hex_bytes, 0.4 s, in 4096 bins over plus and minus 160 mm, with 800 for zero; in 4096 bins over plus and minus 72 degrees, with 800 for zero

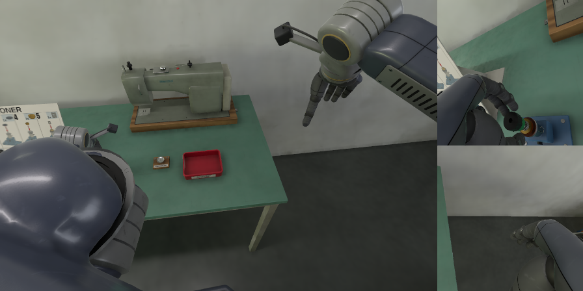R 226 307 382, 0 100 0, 58 0 82, 96, tips 15 -12 123, 21 106 124, 4 106 125, -13 107 122, -28 104 102. L -444 614 473, 0 100 -1, 57 -1 -82, 31, tips 15 -24 124, 24 -70 125, 6 -70 125, -10 -40 64, -21 -39 58. Camera 751, 0 76 65, 100 0 0

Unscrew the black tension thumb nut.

8007FF8008008008000008008008008008008008008008008008008008008008007F380380A7F57FEC01AB88008008008008008008008008008017FF80F7FA806812
